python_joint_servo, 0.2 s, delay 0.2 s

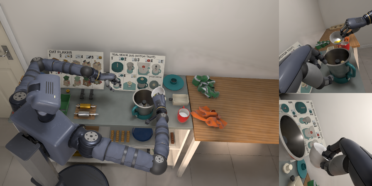R joints 72 77 -86 101 -3 6 49, 623 -341 248, 76 3 -65, 40 77 50, 0, tips 15 41 124, 23 55 125, 5 56 126, -10 43 56, -22 42 51. L joints 82 36 -87 108 -121 30 -127, 534 -58 273, 3 -53 -85, -74 56 -37, 20, tips 15 -22 124, 15 -72 125, 6 -43 74, -10 -40 66, -21 -39 60. Torso joints 792. Base. Camera -274 -640 1460, 56 28 -78, 50 -86 5
right.servo_j([1.253, 1.347, -1.508, 1.758, -0.055, 0.102, 0.860])
right.gripper.move(0.000)
right.move_thumb(0.015, 0.041, 0.124)
right.move_index(0.023, 0.055, 0.125)
right.move_middle(0.005, 0.056, 0.126)
right.move_ring(-0.010, 0.043, 0.056)
right.move_little(-0.022, 0.042, 0.051)
left.servo_j([1.433, 0.625, -1.523, 1.883, -2.112, 0.520, -2.225])
left.gripper.move(0.020)
left.move_thumb(0.015, -0.022, 0.124)
left.move_index(0.015, -0.072, 0.125)
left.move_middle(0.006, -0.043, 0.074)
left.move_ring(-0.010, -0.040, 0.066)
left.move_little(-0.021, -0.039, 0.060)
torso.move(0.792)
base.move(0.000, 0.000, 0.000)

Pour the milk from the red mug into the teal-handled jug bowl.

right.servo_j([1.223, 1.352, -1.479, 1.776, -0.062, 0.082, 0.829])
right.move_thumb(0.018, 0.062, 0.114)
right.move_index(0.022, 0.045, 0.121)
right.move_middle(0.005, 0.042, 0.118)
left.servo_j([1.432, 0.626, -1.523, 1.885, -2.114, 0.521, -2.224])
left.move_middle(0.006, -0.044, 0.074)
left.move_little(-0.022, -0.039, 0.060)
